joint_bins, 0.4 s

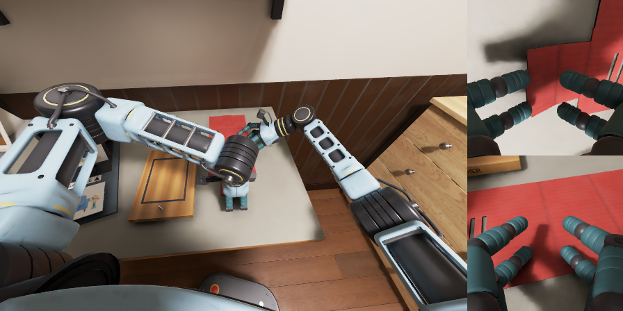R joints 59 6 -49 53 96 -71 20, 562 87 30, -8 84 -54, 99 10 1, 34, tips 19 -25 131, 19 25 131, -19 26 131, -19 -22 130. L joints 94 32 -100 128 -105 88 115, 368 73 19, 24 8 -97, 92 30 26, 24, tips 19 20 109, 19 -20 109, -19 -21 109, -19 20 109. Torso joints 674. Base. Head 13 50. Camera 124 18 471, 63 15 -76, 23 -97 0

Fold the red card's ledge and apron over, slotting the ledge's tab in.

127 130 128 132 128 129 130 79 128 128 128 128 128 128 128 127 127 128 126 128 132 131 132 126 133 130 121 40 128 128 128 128 127 129 128 127 129 128 128 128 128 128 128 128 128 128
